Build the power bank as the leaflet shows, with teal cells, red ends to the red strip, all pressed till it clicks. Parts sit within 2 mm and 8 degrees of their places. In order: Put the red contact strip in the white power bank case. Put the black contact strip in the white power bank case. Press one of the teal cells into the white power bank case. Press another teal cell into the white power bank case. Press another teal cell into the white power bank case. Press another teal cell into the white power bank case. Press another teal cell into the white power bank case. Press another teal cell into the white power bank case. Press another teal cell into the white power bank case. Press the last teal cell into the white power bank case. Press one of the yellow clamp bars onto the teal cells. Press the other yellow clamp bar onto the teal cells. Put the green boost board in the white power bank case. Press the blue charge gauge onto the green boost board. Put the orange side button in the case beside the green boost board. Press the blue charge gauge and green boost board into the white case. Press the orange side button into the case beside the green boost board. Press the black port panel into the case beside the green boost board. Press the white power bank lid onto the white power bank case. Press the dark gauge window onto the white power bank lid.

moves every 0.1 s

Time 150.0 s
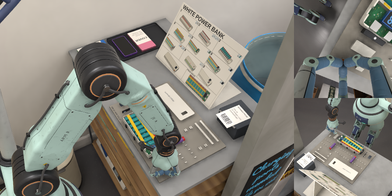C548 R511759391500600500585500552003t500490633i509505633m493504633e470620378

Rt500504497i494496496m504498496
R499500500t500505497i493496495m505498496
R499497500t500505497m505497496
R500489501i493495495
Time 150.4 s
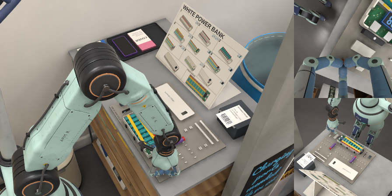C548 R511758391500600500585500552003t500491633i509506633m492504633e470620378

R499478502
R492477510
R480487524
R473495535500501500500
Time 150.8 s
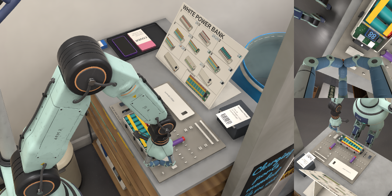C548 R505750398500600500585500552003t500491633i509506633m492504633e462615378

R471499538
R475503531501501501500
R483507521501501501500
R491508511
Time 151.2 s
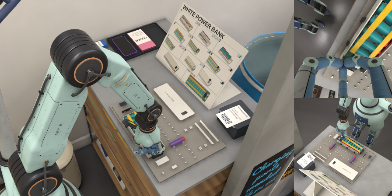C548 R496752410500600500586500551003t500491633i509506633m492504633e459615383

R497505504
hold
hold
hold
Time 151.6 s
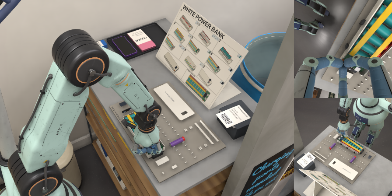C548 R495753410500600500586500551003t500491633i509506633m492504633e459615384

R500501500502500498500
R499502499504501497500
R500502499503501498500
R500502499501500499500
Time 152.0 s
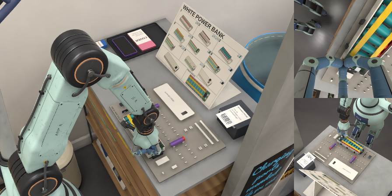C548 R495753410503600504586496550003t500491633i509506633m492504633e459615383

R500503500
R500503500
Rt500505498i494494495m506497496
hold
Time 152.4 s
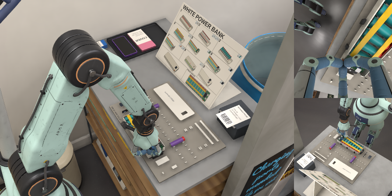C548 R495754410503600504586496550003t500491633i509506634m492504633e459615383

hold
hold
R500502500
R500503500
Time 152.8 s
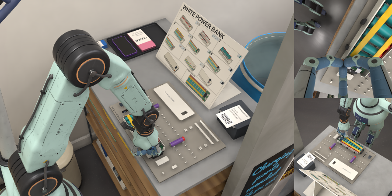C548 R495755410503600504586496550003t500491634i509505633m493504633e460615384

hold
hold
Rt500502499i497497498m503499498
Rt500500499i499500500m501500500
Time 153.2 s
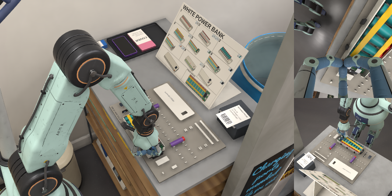C548 R495755410503600504586495550003t500491634i509505633m493504633e460615384

Rt500498500i502501500m498501500
Rt500495500i504502500m496502500
Rt500494500i506503500m494504500
R500501500i506503500m494504500
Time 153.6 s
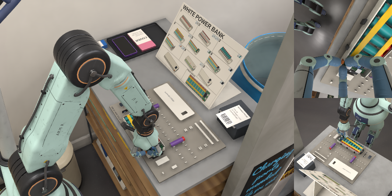C548 R495755410503600504586496550012t500485633i513507633m489506632e460616384

Rm495503500
Ri500500499
R501497501500500499500t500500499i498499500m497501501
R503492502501500497500
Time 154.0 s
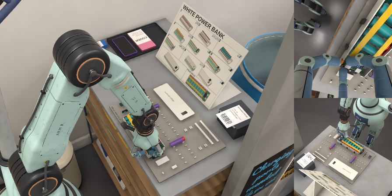C548 R495754410504600504586494550016t500485633i514508632m485509632e460615384

R505491503502500495500m501500501
R507493504502500494500m502499500
R507496504501500495500
R504498503
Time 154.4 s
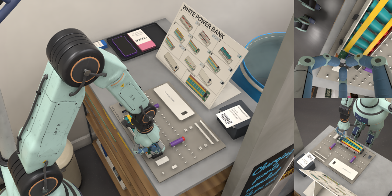C548 R498752412511599506586487550015t500485632i513507633m486508632e457614382

hold
hold
hold
R499495499500503501500
R498490498500507502500
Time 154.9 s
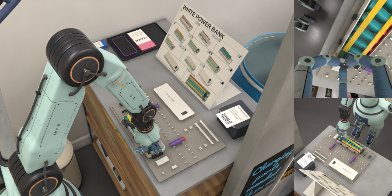C548 R498751412511599506587488549015t500485632i513507633m487508632e456613382

R497491497499510504500
R497496496499513505500
R497498496498514506500
R497498496498514506500
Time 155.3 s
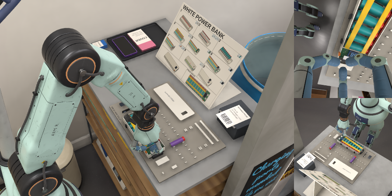C548 R497748410505600503594494532015t500485632i513507633m487508632e455612381

R497498496498513504500
R497499497498510503500
R498499499499505502500
R500500500500502501500
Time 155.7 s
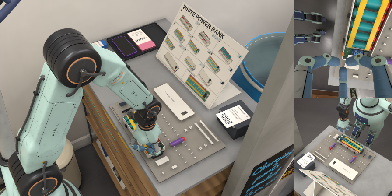C548 R495747409500600500598500518015t500485632i513507633m487508632e455613381

hold
hold
Rt500502501i499499500m501499500
Rm497502502
Rt500502502m497502502
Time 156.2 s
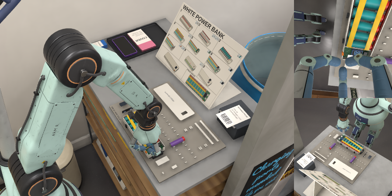C548 R496748409500600500598500518014t500486633i512507633m486508633e456613381

Ri498499501
Rt500502501i498499500m497502501
Rt500502501i498499500m497502501
Ri498499500m497502501
Rt500502501m497502501
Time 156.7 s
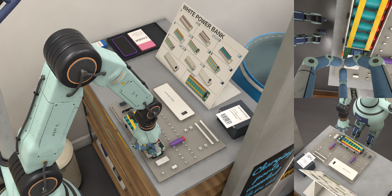C548 R496748409500600500598500518014t500488635i510506633m482511635e456613381

Rt500502501i498499500m497501501
Rt500502501m498501501
Rt500502500
Rt500503500i498499500
Rt500498500m501499500
Rt500498500i503502502m497502501
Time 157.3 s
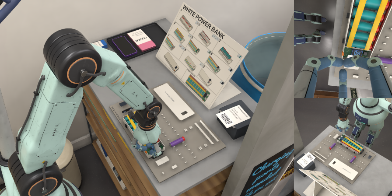C548 R496748409500600500598500518011t500492636i508504633m479512636e456613381

Rt500498500i503502502
Rt500498500m497502501
Rt500498500i503502502m497502501
Rt500498500i503502502m497502501
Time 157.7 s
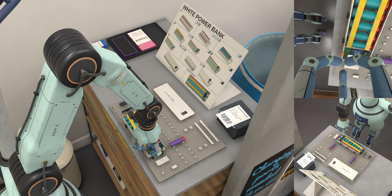C548 R496748409500600500598500518019t500488636i511507636m476514637e456613381

Rt500498500i503502502m497502501
Rt500498500m497502501
Rt500498500i502501501m497502501
Rt500498500i501501501m497502501
Rt500498500m497502501
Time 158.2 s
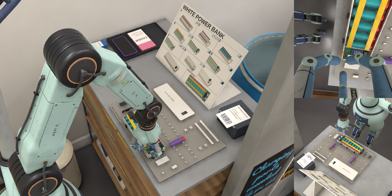C548 R496748409500600500598500518028t500485636i514509638m471517639e456613381

Rt500498500i501500501m497501501
Rt500498500i501500501m498501501
Rt500498500m498501501
Rt500491506i508504506m494504504
Rt500473512i525514511m482510508
Rt500456512i543525510m472516508
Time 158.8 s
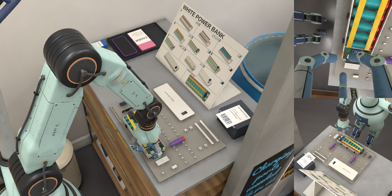C548 R496748409500600500598500518050t500472643i524513645m462522644e456613381

Rt500449504i544526502m472516503
Rt500462498i532519497m477513499
hold
Ri507504498
